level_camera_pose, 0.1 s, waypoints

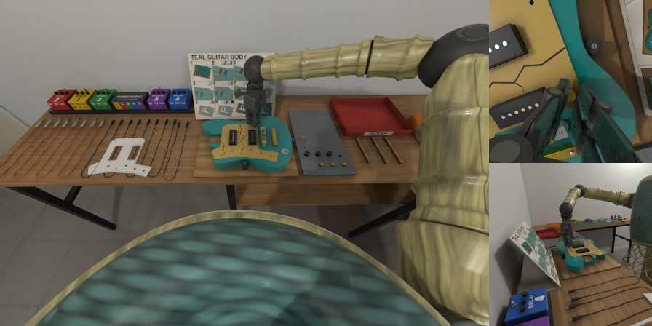R 40 541 613, 0 100 0, 60 0 80, 15. Base. Head 7 55. Camera 636, 0 82 57, 100 0 0
R510635403500600500560500580015 B500500500 E500500

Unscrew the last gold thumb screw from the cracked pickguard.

R510636403500600500589500546015
